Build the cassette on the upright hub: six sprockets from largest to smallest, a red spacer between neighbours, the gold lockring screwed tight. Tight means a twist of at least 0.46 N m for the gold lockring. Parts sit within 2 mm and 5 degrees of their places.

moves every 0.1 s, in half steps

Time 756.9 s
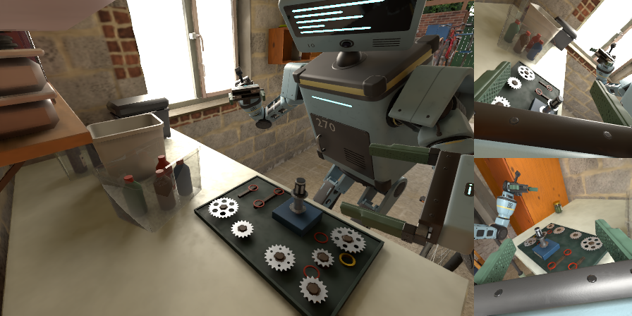C528 R507547456503507400400507498110e534598557 L545547323429511569560459568110e622596324

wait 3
B499500501
B498500502
B498501503
B498501503
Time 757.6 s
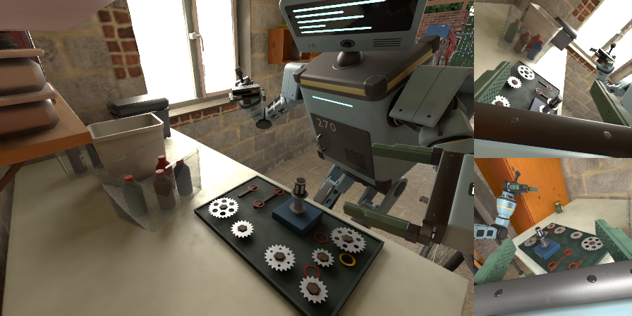C528 R508547456503507400400507497110e534598557 L546547323429511569560459569110e623596324

B498501503
B497500503
B497500504
B497501505
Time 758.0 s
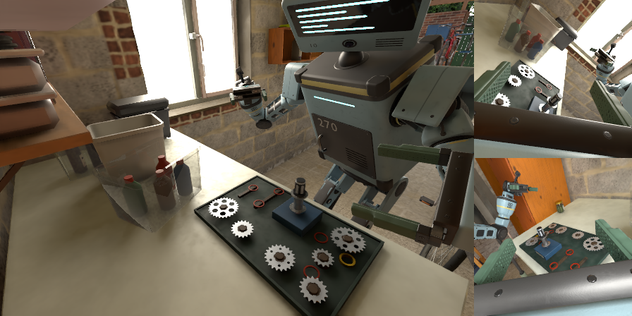C528 R509547455504507400400507497110e535598556 L548547322428511568559459569110e626596325

B496501505
B496501505
L506500498 B503500497
B509498489
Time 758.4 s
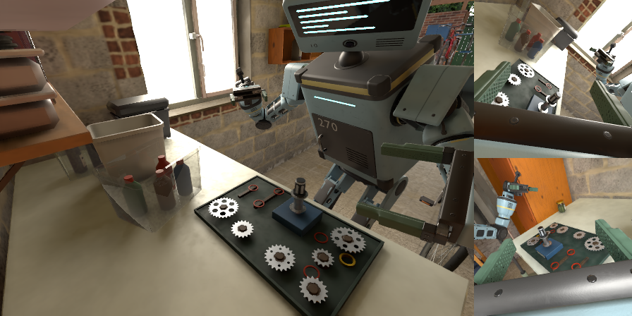C528 R509547455505506400400507495110e535598556 L550547323427511568559458570110e627596325

B509498487
hold
hold
hold
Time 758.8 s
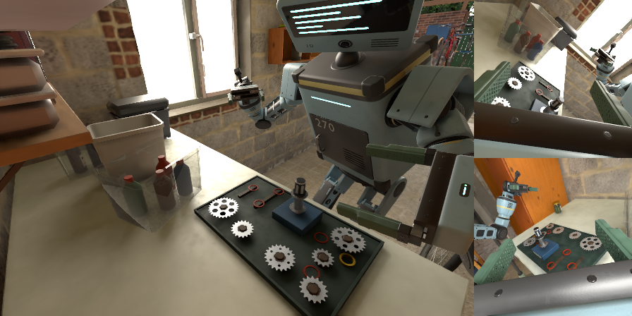C528 R507547456503507400400507498110e534598557 L544547323429511570560459568110e622596324

hold
hold
hold
hold
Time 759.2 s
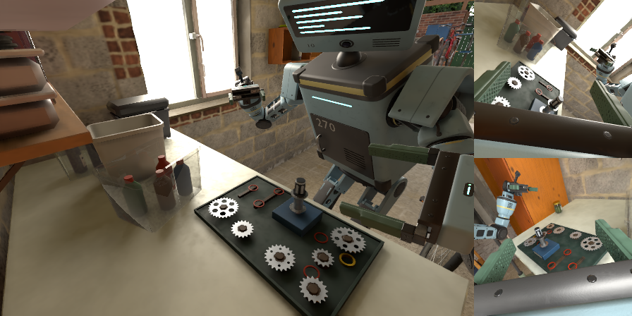C528 R507547456502507400400507498110e535598557 L545547323429511569560459568110e622596324

hold
hold
hold
hold
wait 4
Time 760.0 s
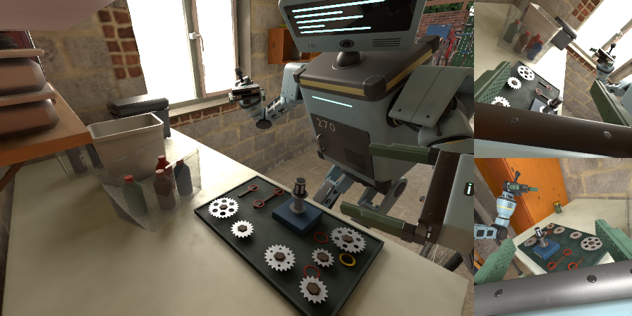C528 R507547456502507400400507498110e535598557 L545547323429511569560459568110e622596324

B500497500
B499492500
B499486500
B498481500
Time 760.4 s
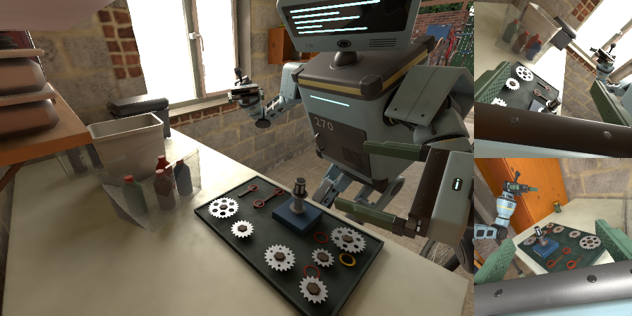C528 R506547460502507400400507498110e533598560 L544547327429511570560459568110e621596327

B498476500
B498471500
B497468500
B497466500
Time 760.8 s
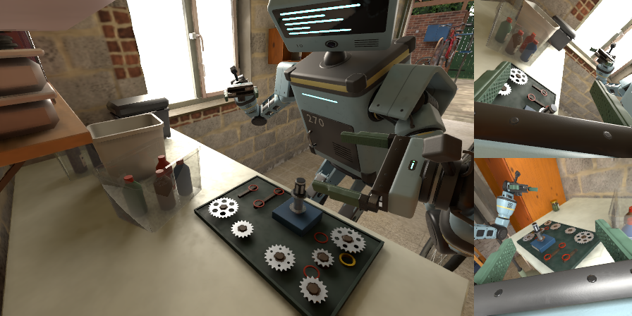C528 R501547472502507400400507498110e529598572 L539547339429511570560459568110e617596339

B497466501
B497466501
B497466500
B497468500
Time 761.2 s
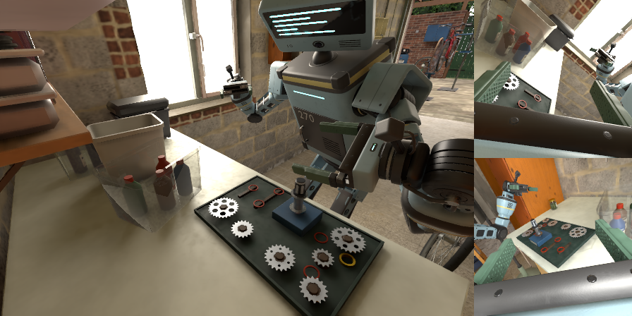C528 R496547487503507400400507498110e524598586 L534547354429511569560459568110e612596353

B498472500
B498476500
B498481500
B499485500
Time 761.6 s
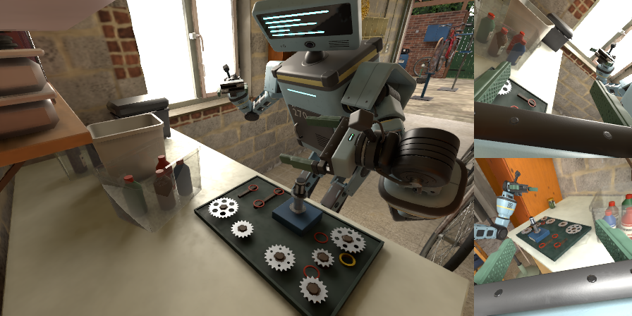C528 R492547496503507400400507498110e520598596 L530547363429511569560459568110e608596363

B499491500
hold
hold
hold
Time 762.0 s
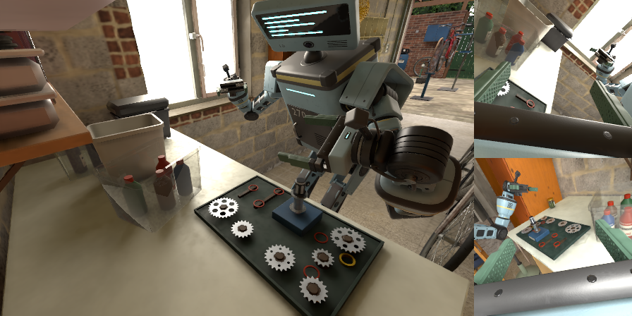C528 R492547497503507400400507498110e519598599 L530547364429511569560459568110e607596366

hold
hold
R487498495504504502500 L487504495496494501500
R476494487510510503500 L469508487492486503500
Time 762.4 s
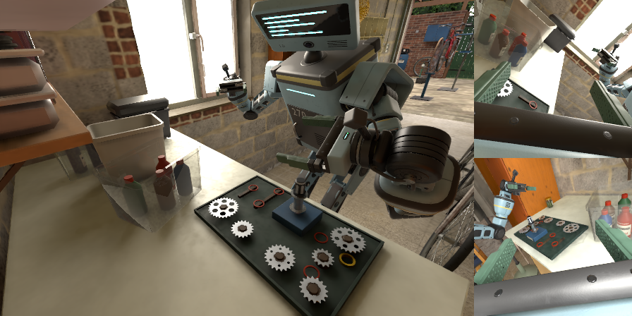C528 R490546497500509400400506500110e518597599 L528547364426512567558460571110e607596366

R472490481512512499500 L449514480488476504500
R469490477513512494500 L432520470482466505500
R473492475511512492500 L422526448469456507500
R477492475510510490500 L420532424456448511500
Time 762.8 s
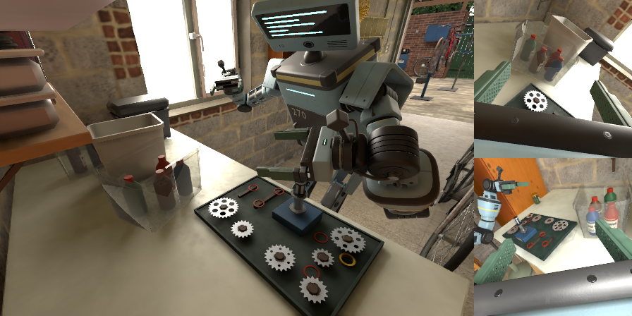C528 R484544491492518402401510510110e509585601 L512552354410518541537478590110e605596366

R480494475511510488500 L429532406442446514500
R481498477510510486500 L438528395427446515500
R486500476508510487500 L456516396418450512500
R486502476508510487500 L472502402408454508500
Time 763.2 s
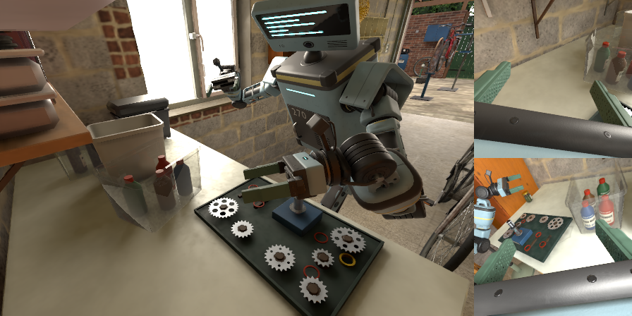C528 R480544486487526404404519518110e501578598 L500557332402517493499535594110e604598367

R488502476510508486500 L484486416404460506500
R488504476510508486500 L492474430402466503500
R489506478509510489500 L497464451400470500500
R489508478509510489500 L499458467400474497500
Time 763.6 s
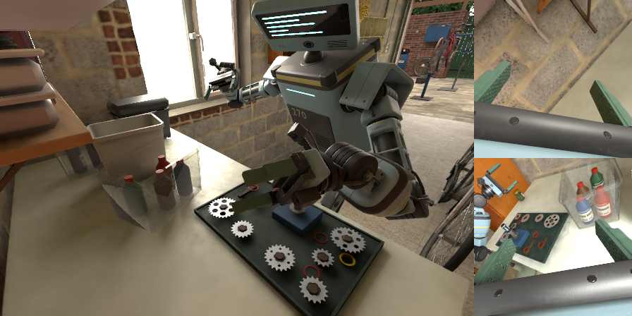C528 R478545481484533407407527525110e494575592 L499552320407500464481585550110e606598367

R491508480509510489500 L500452486401476494500
R491508480509512489500 L498448501399478493500
R491510480509512489500 L494450519401482491500
R491510480510512490500 L491450533400484490500
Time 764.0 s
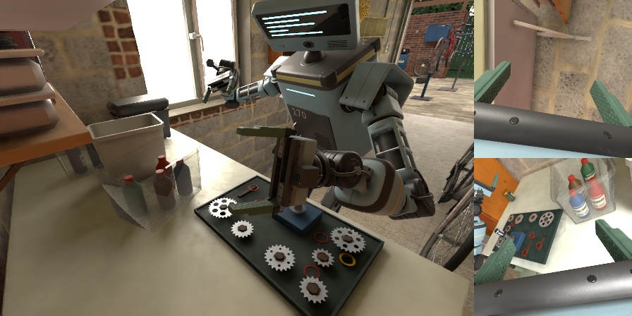C528 R475547476479542412413533537110e489574584 L498540321413471460486592464110e607596366

R490512483510512490500 L489456547400484490500
R491512484510512490500 L485462559401486491500
R491514484511514492500 L483470573400488490500
R491514484510514493500 L480478580401490491500
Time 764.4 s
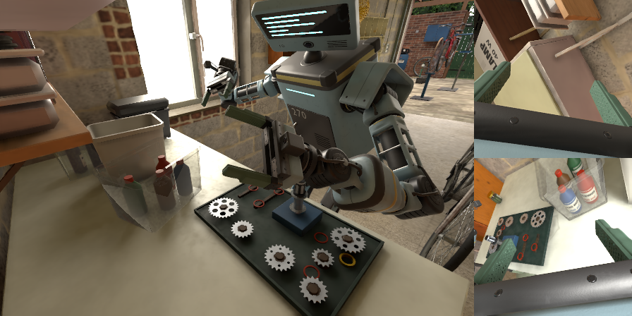C528 R473549473474550417419536547110e484572577 L495532333414455478497549413110e608593363

R491514484510514493500 L479490588399492493500
R491516487510514493500 L476500595398494494500
R492516489511514495500 L476512598398496494500
R492516489512514496500 L474524599398498494500e496466481
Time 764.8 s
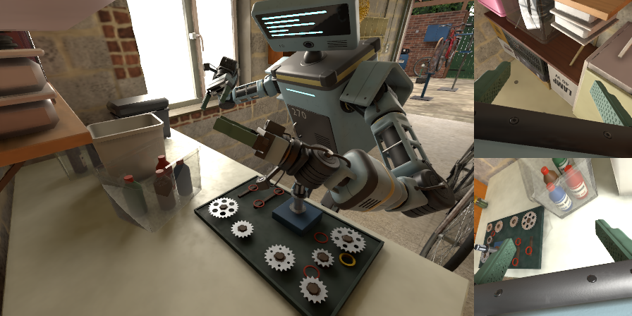C528 R471553469468558425427535559110e481570570 L489533356411456514503463407110e609587360

R492516489512516496500 L475536596399500495500
R491516491510516498500 L477546592399502495500
R490514492510514500500 L478552584399506495500
R491516494510514500500 L481560577399508495500
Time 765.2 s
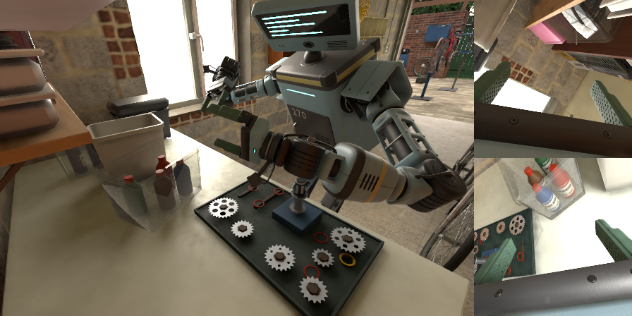C528 R470556467461564434434532569110e479569564 L484542374411477539501413451110e607578355

R491516494511516502500 L480568565399510495500
R492516496511514502500 L481572553399512493500
R490514497512514504500 L482572537400512487500
R492514499512514504500 L486568525401512484500e463448492
